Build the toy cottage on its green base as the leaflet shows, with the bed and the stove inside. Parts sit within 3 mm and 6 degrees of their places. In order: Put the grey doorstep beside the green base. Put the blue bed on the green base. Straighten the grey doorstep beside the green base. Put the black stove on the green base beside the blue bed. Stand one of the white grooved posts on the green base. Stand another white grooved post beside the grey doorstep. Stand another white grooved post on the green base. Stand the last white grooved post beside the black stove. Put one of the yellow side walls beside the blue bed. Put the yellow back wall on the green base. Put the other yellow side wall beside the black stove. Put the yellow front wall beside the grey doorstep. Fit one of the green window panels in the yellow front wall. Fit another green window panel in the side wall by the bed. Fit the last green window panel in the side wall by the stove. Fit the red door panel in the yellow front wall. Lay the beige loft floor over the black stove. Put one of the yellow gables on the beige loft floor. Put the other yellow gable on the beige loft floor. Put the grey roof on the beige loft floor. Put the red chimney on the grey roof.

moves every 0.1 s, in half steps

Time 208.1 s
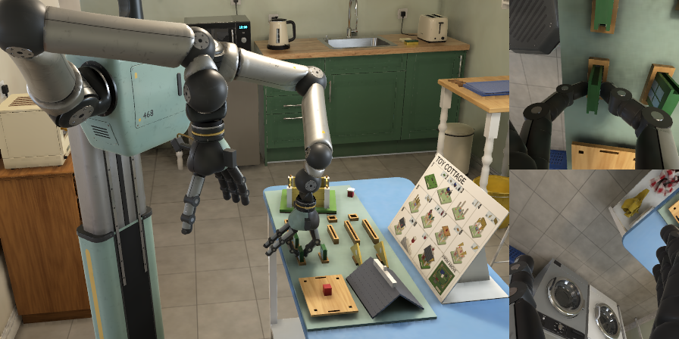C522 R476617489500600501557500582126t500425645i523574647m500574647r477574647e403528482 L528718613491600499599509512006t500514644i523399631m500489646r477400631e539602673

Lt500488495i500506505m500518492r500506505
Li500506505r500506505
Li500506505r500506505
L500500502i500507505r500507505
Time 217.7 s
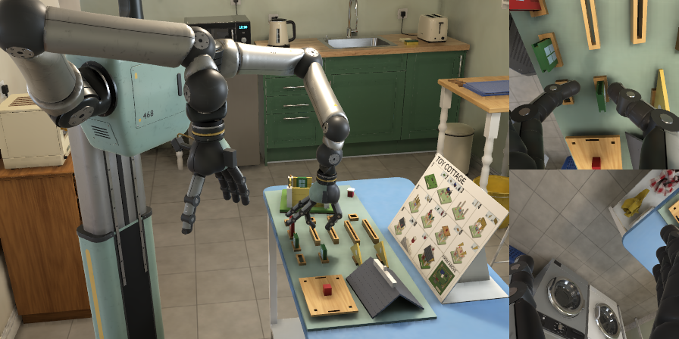C522 R476617489500600501557500582126t500425645i523574647m500574647r477574647e403528482 L544704625491600501599509493028t500523645i523397629m500478646r477401632e538591684

L503518432500464498500r500496496
L500518460500478498500r500496496
L499516484r500496496
L498510498498498500500
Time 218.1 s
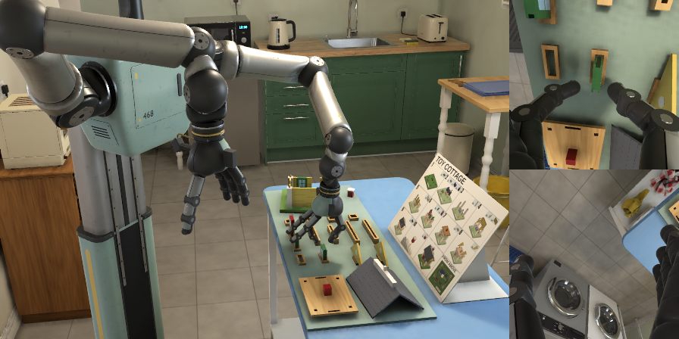C522 R476617489500600501557500582126t500425645i523574647m500574647r477574647e403528482 L545708615491600500599509511028t500523645i523397629m500478646r477401633e540595675

hold
hold
Lr500496496
L498500500t500499500
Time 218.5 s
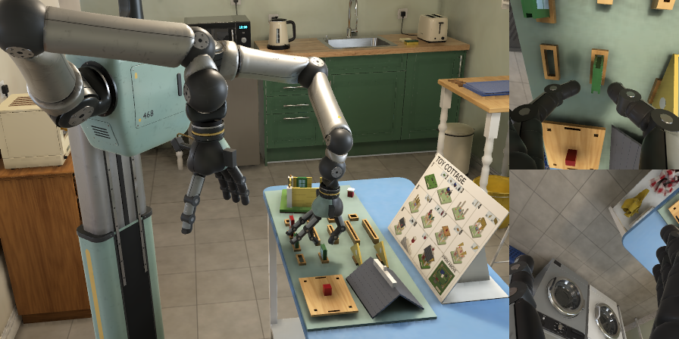C522 R476617489500600501557500582126t500425645i523574647m500574647r477574647e403528482 L545709614491600500599509511028t500523645i523397629m500478646r477402633e540595675

L498514500t500496500m500504500
L498530502
L498536502t500496500
L498534502t500496500m500504500
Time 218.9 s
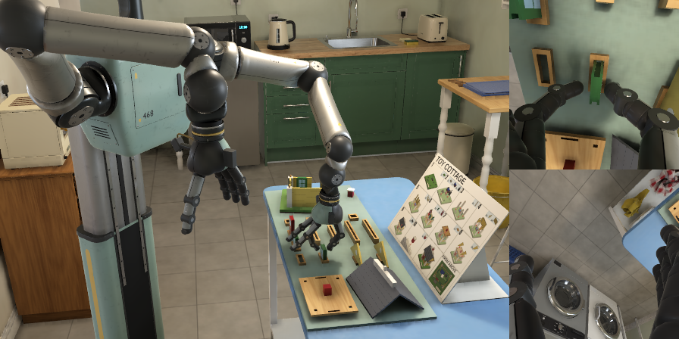C522 R476617489500600501557500582126t500425645i523574647m500574647r477574647e403528482 L545715614491600500599509511020t500520645i523397629m500481646r477402633e540598673

L498524502t500496500
L498512502t500496500m500504500
Lt500496500m500504500
Lt500496500
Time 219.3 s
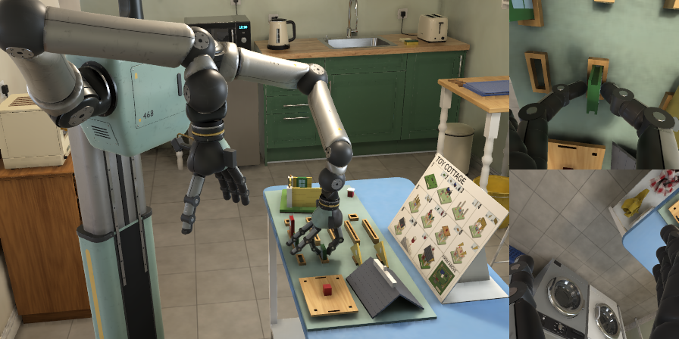C522 R476617489500600501557500582126t500425645i523574647m500574647r477574647e403528482 L545718614491600500599509511012t500515645i523397629m500486646r477402633e540600672

Lt500496500m500504500
Lt500496500m500504500
Lt500501500m500501500
Lt500496499i500501501m500506498r500496497
Lt500492496i500506505m500513494r500499500
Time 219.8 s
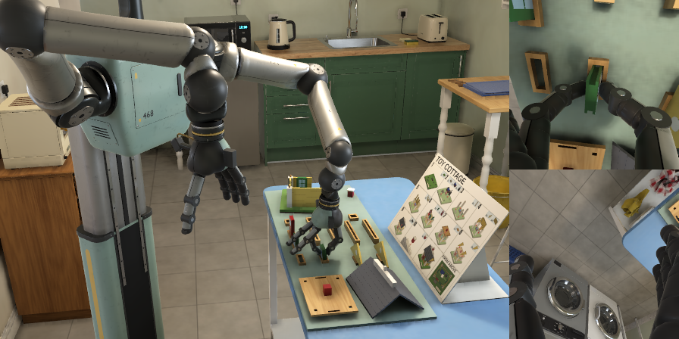C522 R476617489500600501557500582126t500425645i523574647m500574647r477574647e403528482 L545718615491600500599509511009t500514645i523397629m500487646r477401633e540600672

Lt500487494m500518491r500503503
Li500506505m500516492r500507506
Lt500488495i500506505m500517493r500508506
Li500506505r500507505
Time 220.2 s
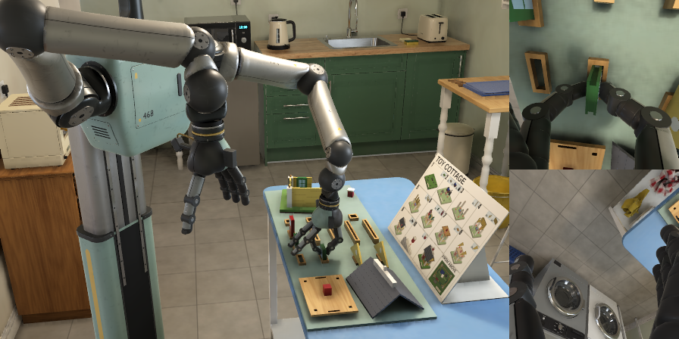C522 R476617489500600501557500582126t500425645i523574647m500574647r477574647e403528482 L545718615491600500599509511005t500512644i523404635m500489645r477406637e540600672

L498498502i500507505
Li500507504
hold
Li500505503m500517492r500498499
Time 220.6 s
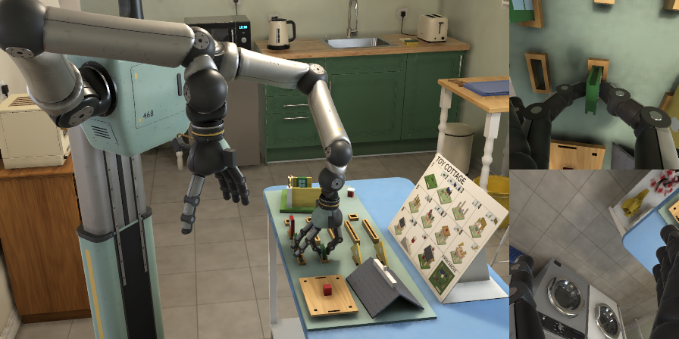C522 R476617489500600501557500582126t500425645i523574647m500574647r477574647e403528482 L545718615491600500599509511005t500512644i523413640m500489646r477413642e540600673

Li500507504
L498492500
L498480500
L500468510
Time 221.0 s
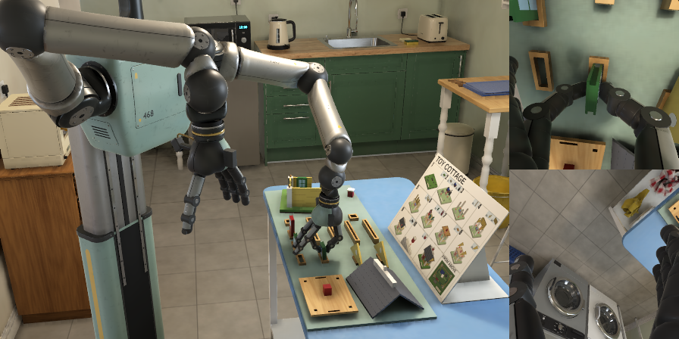C522 R476617489500600501557500582126t500425645i523574647m500574647r477574647e403528482 L545715615491600500599509511005t500512644i523419644m500489646r477411640e540599673

L504460529500502500500
L505456556500504502500
L511454585500506502500e481460568
L514456605500506502500
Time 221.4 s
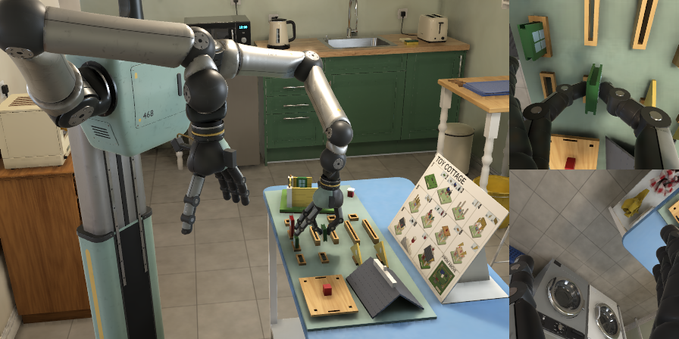C522 R476617489500600501557500582126t500425645i523574647m500574647r477574647e403528482 L547706629491600500599509507005t500512644i523419644m500489646r477411640e537592685

L516458616500508502500i500502500
L516460620500508502500
L516462620500508502500
L516466620502508502500i500501501
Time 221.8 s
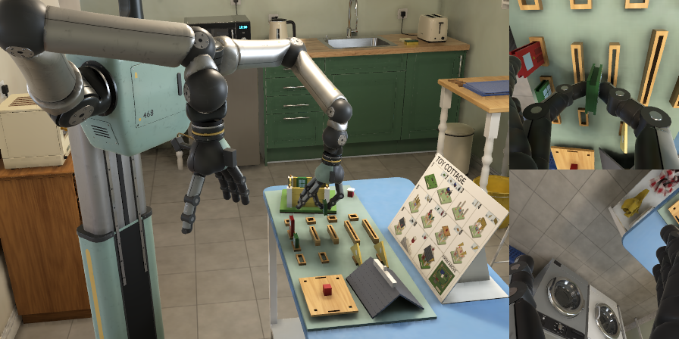C522 R476617489500600501557500582126t500425645i523574647m500574647r477574647e403528482 L551698655489599500599511501005t500512644i523421644m500489646r477411640e526585704

L518470618502508502500
L517472620500508502500
L517472622500508502500
L515476622502508502500
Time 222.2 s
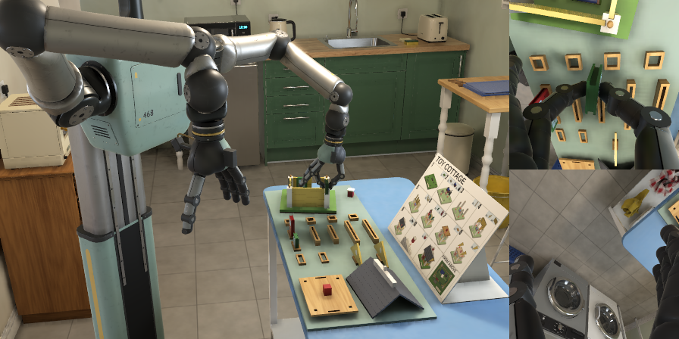C522 R476617489500600501557500582126t500425645i523574647m500574647r477574647e403528482 L555692681487599500599513495005t500512644i523422645m500489646r477411640e515581716

L514482616502508502500
L512488603500508502500
L511496585500506500500
L507506558502504500500
